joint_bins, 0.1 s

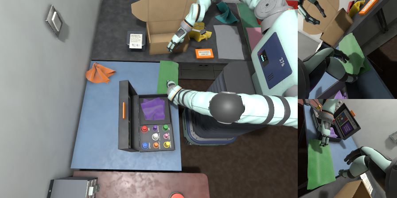R joints 44 79 -45 128 74 -56 46, 442 -215 162, 7 5 -100, 82 57 9, 28, tips 13 19 105, 18 60 105, 3 59 105. L joints 105 23 -133 87 52 12 43, 456 -24 30, 1 -4 -100, -14 99 -4, 50, tips 13 -8 104, 17 -70 105, 3 -71 105. Torso joints 265. Base. Camera 600 379 870, -2 -39 -92, -100 1 2

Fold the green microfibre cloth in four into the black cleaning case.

128 128 128 128 128 128 128 88 128 128 128 128 128 128 128 128 128 126 128 129 127 128 127 127 158 128 128 128 128 128 128 128 128 128 128 128 128 128
